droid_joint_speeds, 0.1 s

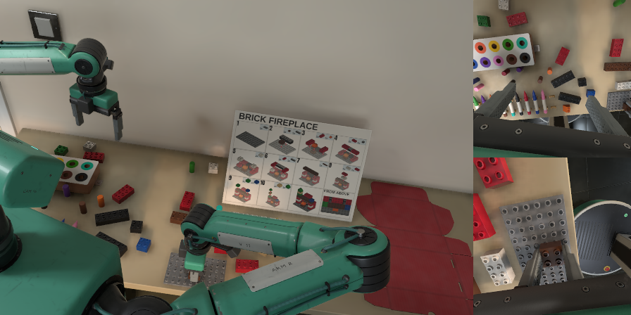R joints 101 48 -122 135 -102 68 -19, 387 -196 35, 0 1 -100, -96 -28 0, 30. L joints 108 42 -90 109 107 -97 68, 522 168 284, 0 0 -100, 0 -100 0, 110. Torso joints 565. Base. Camera -157 -418 1012, 70 20 -68, 37 -92 11

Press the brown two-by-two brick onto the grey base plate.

[-0.08, -0.03, -0.02, -0.04, -0.08, -0.03, 0.03, 0.81, 0.00, 0.00, 0.00, 0.00, 0.00, 0.00, 0.00, 0.00, 0.000, 0.000, 0.000, 0.00]
